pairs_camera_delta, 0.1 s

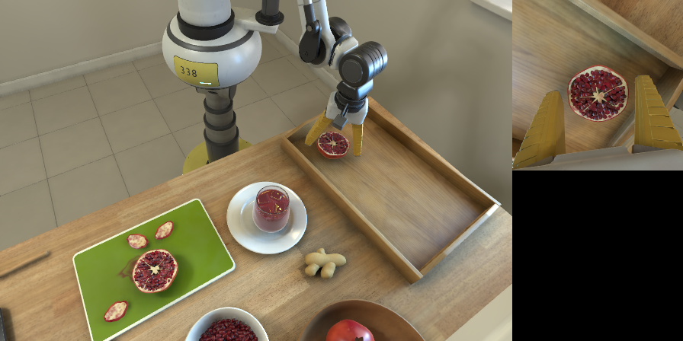R 208 -63 810, -3 59 81, -97 -23 13, 106. Camera 648, 3 -59 -81

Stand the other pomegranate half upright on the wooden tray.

position x=-4 y=-16 z=-28 rotation rx=+0.1 ry=+0.0 rz=-0.3
